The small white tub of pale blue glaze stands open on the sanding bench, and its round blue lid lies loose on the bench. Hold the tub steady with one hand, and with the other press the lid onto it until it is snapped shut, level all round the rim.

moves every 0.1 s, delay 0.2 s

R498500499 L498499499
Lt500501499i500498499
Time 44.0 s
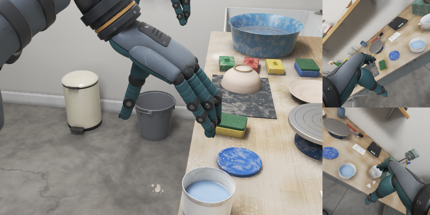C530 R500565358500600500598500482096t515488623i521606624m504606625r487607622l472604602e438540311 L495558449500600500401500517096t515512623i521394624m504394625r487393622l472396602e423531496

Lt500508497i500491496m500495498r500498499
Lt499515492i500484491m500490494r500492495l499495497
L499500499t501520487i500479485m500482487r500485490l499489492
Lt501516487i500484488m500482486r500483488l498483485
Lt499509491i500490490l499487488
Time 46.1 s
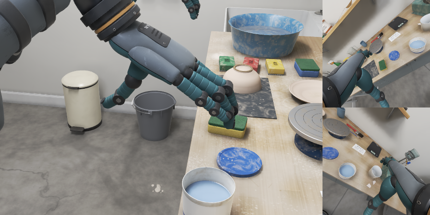C530 R500566358500600500598500482096t515465608i521627609m504629610r487629606l470622587e438540310 L495559450500600500401500517096t515535608i521373610m504371609r487371606l470378587e423531496

R499516504509509491500t500503502 L484530514t500498502i500502501m500500499r500503502
R499518505510510490500i500499501r500499501 L484535515500501500500t500497500i500507503m500503500
R500519505511510490500t500510505i500494503m500496502 L486538514t500505496i500502501m500503502
R500519505511510490500t500501500i500499500m501500500 L488540512501501499500t500501500
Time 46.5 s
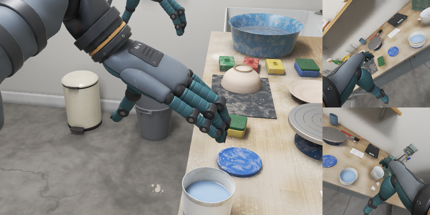C530 R500570360510599509596493473096t515470612i521623613m504623614r487623610l471619590e436545306 L491567454500600500401500517096t515524617i521382617m504381618r487382615l472386594e420544504

R500519505511510490500t500504503i500497502m500498501 L493541509t500494503i500499500m500499500e514574497
R499519505511510490500t501496497i500503498m500502499 L499542505t500478507i500509503m500504500
R499519505510510490500t501497498i500502499 L507540499501501501500t500499500i500499500m500500501
R499519505510511490500t500496498 L516535492500501500500t500496502i500501501m500502502
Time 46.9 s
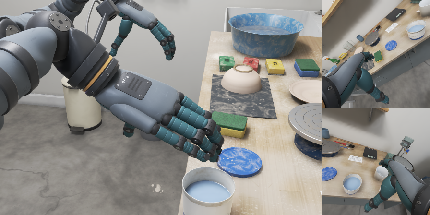C530 R502579363530593523587483454096t514475615i521619615m504621616r487623611l471619590e436551303 L486587460502600499402502519096t515523617i521385618m504383619r487383616l471387595e425577507

R499517505510510491500 L521527488500501499500t500510497i500495499m500498501e503493501
R499515505509508492500 L522519486i500498499m500499500e512489499
R499514504508507493500 L522514486i500498499e521504492
R499515504508508492500 L525512483e531520482
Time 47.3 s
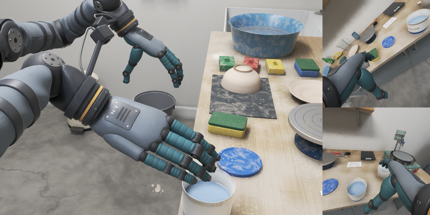C530 R502587366548582531576479438096t515472614i521621614m504622615r487623611l471619590e438558303 L492602458501600499402501520096t515516620i521386619m504385620r487383616l471387595e425584505

R500517506509509491500 L529511477e536527475
R500520506510510490500 L532510474500501498500
R499520506511510490500e512517515 L533509474
R499519507511510490500e514500519 L533508474
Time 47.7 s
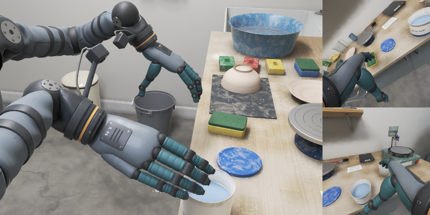C530 R503594369561571534565479427096t515471614i521621614m504622615r487623611l471619590e442565306 L504609450501600499402501520096t515522618i521384618m504383620r487383616l471387595e438591498

R499519508511510490500e518485528 L533507474
R500519507510511490500e520481534 L533507475500501499500
R500519506510511490500e518490534 L532507475
R500519506511511490500e515503533 L532508474
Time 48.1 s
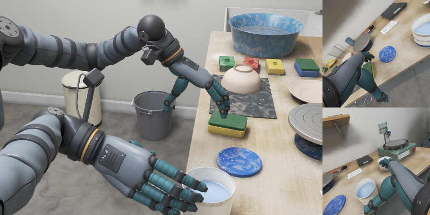C530 R504602372577555534550483415096t515471614i521621614m504622615r487623611l471619590e449566315 L520613439502600500402502521096t515522618i521384618m504383620r487383616l471387595e452596485

R500520506511510490500e513510533 L532509474499500498500
R500518506510510490500e511515529 L530509476
R500517506510509491500 L525511480
R499514505508507493500e504517521 L516513487500500499500
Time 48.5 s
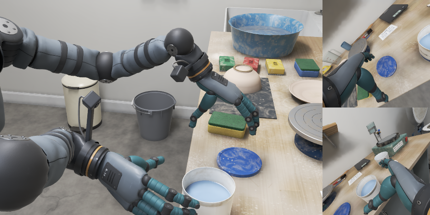C530 R505610375589537528533491406096t515471614i521621614m504622615r487623611l471619590e456566331 L535617427503600499403503523096t515522618i521384618m504383620r487383616l471387595e462597471

R499509504505505495500e503507517 L508511493500501498500
R498505502503503497500e501505509 L503507497
Re500503502
hold
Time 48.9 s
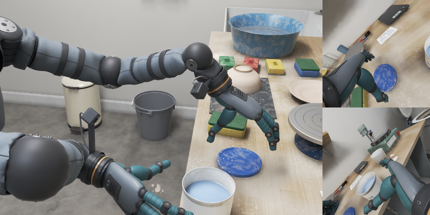C530 R506616378595523521522499402096t515471614i521621614m504622615r487623611l471619590e458572340 L543622421504600500403504524096t515522618i521384618m504383620r487383616l471387595e465597463

hold
L499499500
R499500500
L498500500
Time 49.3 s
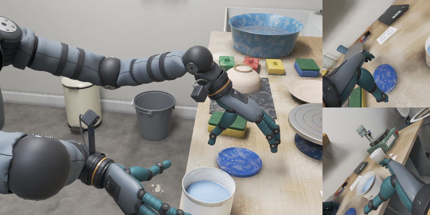C530 R506616378595522520521500402096t515471614i521621614m504622615r487623611l471619590e458573341 L544623421505600499403505524096t515522618i521384618m504383620r487383616l471387595e465597463

L497499499
hold
L498499500
hold
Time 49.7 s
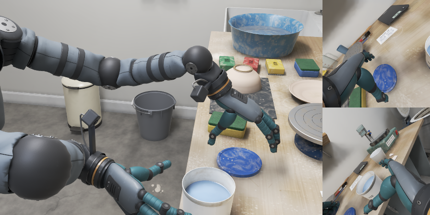C530 R506617378595522520521500402096t515471614i521621614m504622615r487623611l471619590e458573341 L543623421505600499403505524096t515522618i521384618m504383620r487383616l471387595e465597463

hold
R507505500t500504502i500496503m500497503r500497503l501497503e501498506 L498508499
R516510501t500510506i500491507m500491507r500491507l501492507 L498517499
R523512502t500512507i500488508m500488508r500488508l501489509 L499522499
